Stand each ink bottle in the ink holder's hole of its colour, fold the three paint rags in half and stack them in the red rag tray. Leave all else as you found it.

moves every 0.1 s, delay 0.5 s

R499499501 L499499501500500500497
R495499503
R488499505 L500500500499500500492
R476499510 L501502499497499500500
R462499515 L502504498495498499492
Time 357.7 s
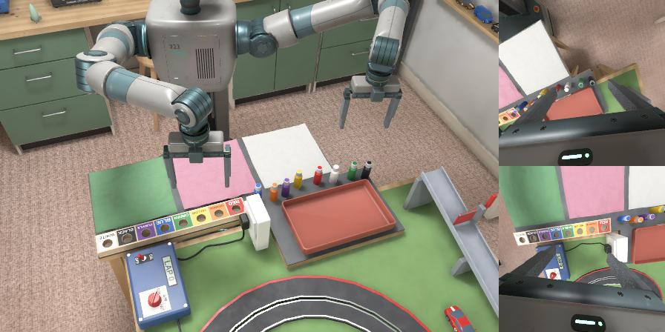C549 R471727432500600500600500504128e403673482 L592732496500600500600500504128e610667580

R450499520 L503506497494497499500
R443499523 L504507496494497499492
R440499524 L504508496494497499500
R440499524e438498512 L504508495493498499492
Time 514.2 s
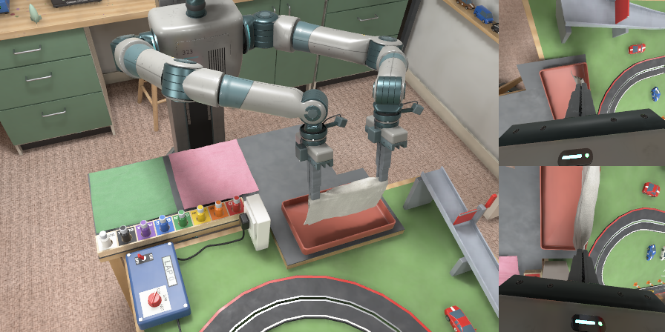C549 R549740429511595469531468411002e460675476 L600740447511594469530467411002e609701548

R501502495 L501501494
hold
hold
R498499501
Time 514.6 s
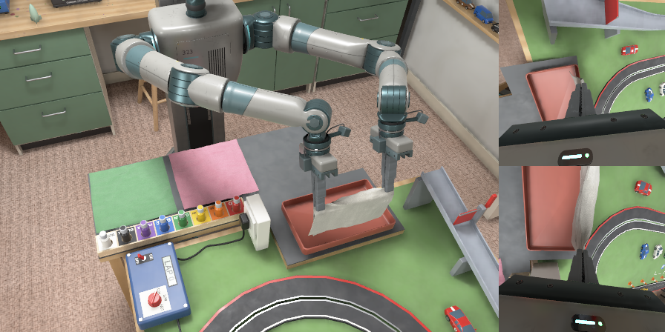C549 R552741423512593466531464412002e464679477 L602742440512593466530464412002e607702544

R498499501
L499499501
hold
hold
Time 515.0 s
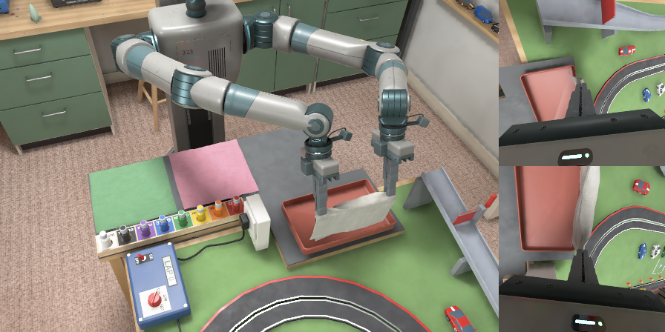C549 R552742421512593465531463412002e464680477 L602742438512593465530463412002e607703543

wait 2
R498502501 L499501501
R498505501 L498505501
R498511501499500499500 L498510502500499500500
R498514502 L498514503
R497516505 L498516505
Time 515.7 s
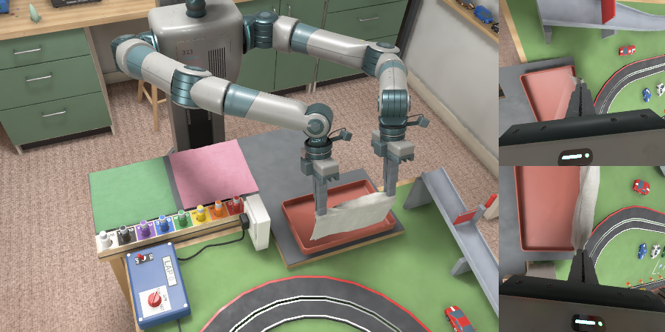C549 R552742421512593465531463412002e464680477 L602743438512593465530463412002e607703543

R496515507 L497515507
R495514510 L496513510
R495512512 L495512512
R494512514 L494512514
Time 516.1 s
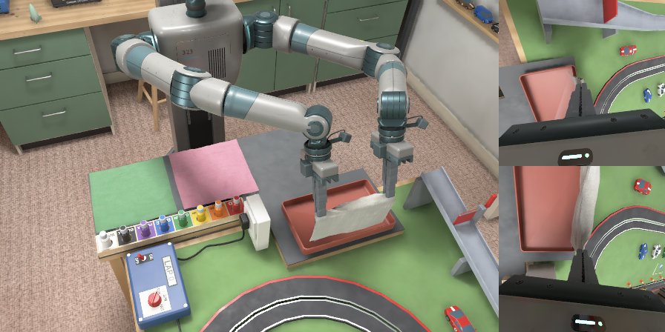C549 R552745421513593464530462412002e463681476 L602745439512593465530463412002e607704544

R494511515 L494511514
R493511515 L494510515
R494510515e497498499 L494510515e506504511
R493510515 L494510515
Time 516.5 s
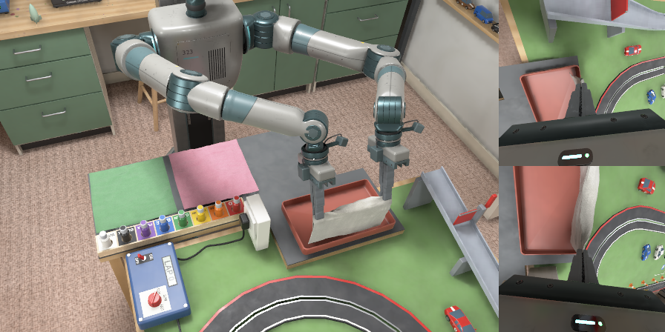C549 R551751424513592464530462413002e461681474 L602751441513593465531463412002e609707547

R493510515 L494510515
R494510514 L494510514
R494511514 L494511514
R494511514 L494511514
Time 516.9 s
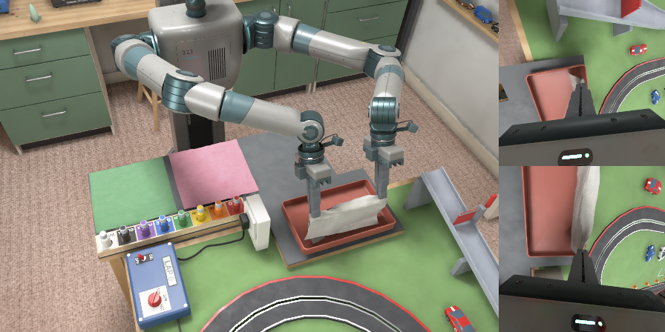C549 R550755428513592464530462413002e458680473 L600755446513593465531462413002e611709551

R494512514 L495511514
R494512514 L495511514
R494512513 L494512513
R494512513 L495512513
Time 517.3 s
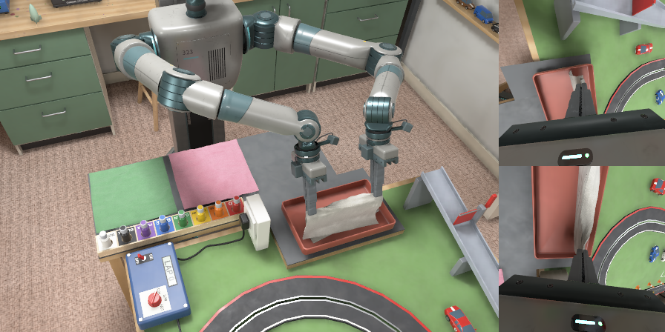C549 R548758433513592464530462413002e457679472 L598759450513593465531463412002e613711555

R495512513 L495512513
R495512513 L495512513
R495512513 L494512513
R494512513 L495512513
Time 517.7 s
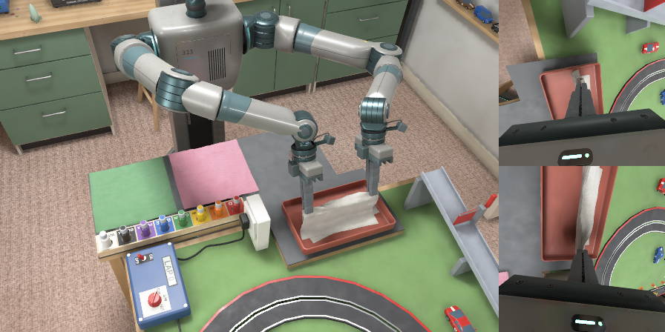C549 R546763437513592464530462413002e455679472 L597763455513593465531463412002e615713558

R494513513 L495512513
R494513513 L495513513
R495513513 L495513513
R495513513 L495513513
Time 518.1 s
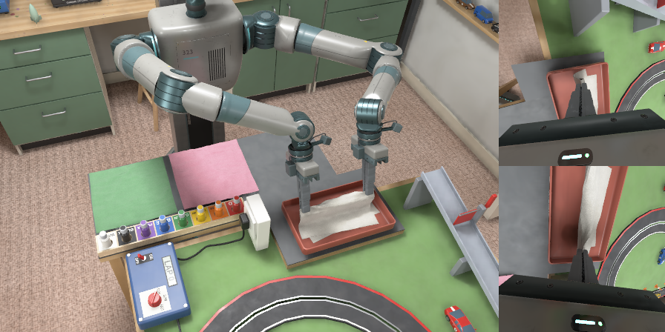C549 R545767441513593464530462413002e455679471 L595767459512593465531463412002e616715562

R495512513 L495512512
R495511512 L495511511
R495510509 L495510510
R496508507 L497507508
